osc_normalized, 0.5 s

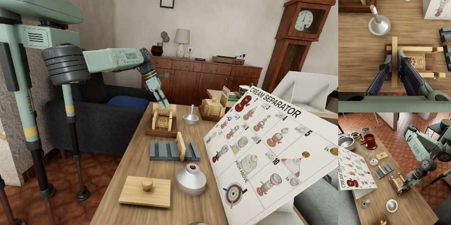R 665 34 104, 51 0 -86, 1 -100 0, 11. Base. Camera 692 -746 368, 0 93 -37, 99 4 10

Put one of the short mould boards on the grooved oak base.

[0.003, 0.000, -0.140, 0.000, 0.000, 0.000, 0.99, 0.000, 0.000, 0.000]
